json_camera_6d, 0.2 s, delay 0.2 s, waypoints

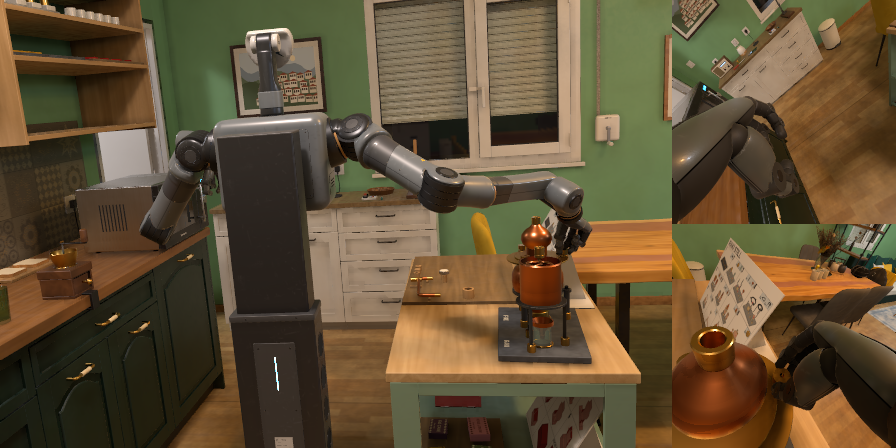R 630 68 1735, -13 86 50, 84 -17 51, 17, tips 15 31 123, 25 65 124, 6 63 124, -13 41 61. L -430 -103 2198, 8 98 19, -22 21 -95, 17, tips 17 -23 108, 26 -69 109, 6 -44 75, -13 -40 67. Base. Camera 1464, -8 -98 -20
{"right": {"position": [0.630, 0.068, 1.735], "rotation": [-0.524, -0.483, 0.701, 0.842, -0.171, 0.512], "gripper": 0.017, "thumb": [0.015, 0.031, 0.123], "index": [0.025, 0.065, 0.124], "middle": [0.006, 0.063, 0.124], "ring": [-0.013, 0.041, 0.061]}, "left": {"position": [-0.430, -0.103, 2.198], "rotation": [0.973, -0.032, -0.228, -0.217, 0.207, -0.954], "gripper": 0.017, "thumb": [0.017, -0.023, 0.108], "index": [0.026, -0.069, 0.109], "middle": [0.006, -0.044, 0.075], "ring": [-0.013, -0.040, 0.067]}, "base": [0.000, 0.000, 0.000]}

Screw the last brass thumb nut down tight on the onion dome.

{"right": {"position": [0.630, 0.070, 1.735], "rotation": [-0.333, -0.557, 0.761, 0.941, -0.139, 0.310], "gripper": 0.003, "thumb": [0.019, 0.042, 0.120], "index": [0.025, 0.060, 0.122], "middle": [0.006, 0.058, 0.122], "ring": [-0.013, 0.042, 0.057]}, "left": {"position": [-0.430, -0.103, 2.198], "rotation": [0.972, -0.032, -0.231, -0.219, 0.207, -0.953], "gripper": 0.018, "thumb": [0.017, -0.023, 0.108], "index": [0.026, -0.069, 0.109], "middle": [0.006, -0.044, 0.074], "ring": [-0.013, -0.040, 0.066]}, "base": [0.000, 0.000, 0.001]}
